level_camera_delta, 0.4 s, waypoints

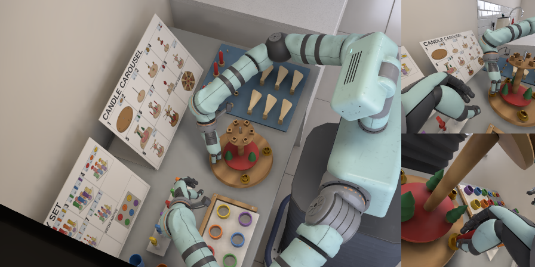R -73 1587 741, -1 100 2, 16 2 -99, 11, tips 13 25 105, 18 48 105, 3 50 106. L -122 1463 581, 50 79 36, 59 -1 -81, 16, tips 13 -25 105, 18 -54 105, 3 -53 105. Base. Camera 2453, -7 89 46, 100 8 0

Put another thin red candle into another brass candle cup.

R500500500500500500518t500493500i500512500m500511499 L500500500500500500501i500501500m500500500 B500500500
